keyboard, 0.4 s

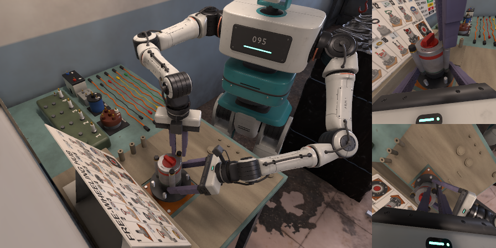R -18 617 531, 0 100 0, 99 0 -14, 22. L -28 712 494, -83 50 24, 27 0 96, 95. Base. Camera 1602, 1 68 73, 100 -1 0

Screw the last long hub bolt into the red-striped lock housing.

R> q48 L> x9
